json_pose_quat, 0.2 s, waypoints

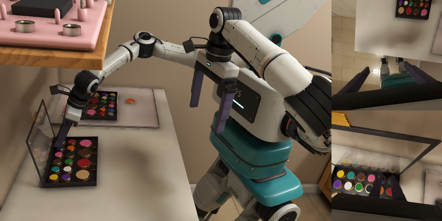R 662 -268 37, 38 -9 -92, -23 -97 0, 28. L 291 64 293, 0 0 -100, 0 -100 0, 128. Base. Camera 713 643 683, -40 -78 -49, -91 40 11
{"right": {"position": [0.662, -0.268, 0.037], "rotation": [0.022, 0.974, -0.112, 0.197], "gripper": 0.028}, "left": {"position": [0.291, 0.064, 0.293], "rotation": [0.000, 1.000, 0.000, 0.000], "gripper": 0.128}, "base": [0.000, 0.000, 0.000]}

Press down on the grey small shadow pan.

{"right": {"position": [0.662, -0.268, 0.030], "rotation": [0.021, 0.974, -0.112, 0.198]}}
